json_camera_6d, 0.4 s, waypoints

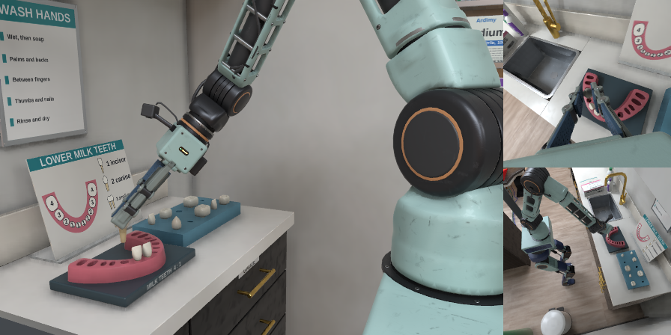R -223 80 776, -64 77 -3, -26 -19 95, 20. Base. Camera 1232, -1 -98 -21
{"arm": {"position": [-0.223, 0.080, 0.776], "rotation": [-0.718, -0.615, -0.325, -0.265, -0.191, 0.945], "gripper": 0.020}, "base": [0.000, 0.000, 0.000]}

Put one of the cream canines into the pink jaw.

{"arm": {"position": [-0.222, 0.100, 0.775], "rotation": [-0.703, -0.606, -0.372, -0.329, -0.187, 0.926], "gripper": 0.012}, "base": [0.000, 0.000, 0.000]}
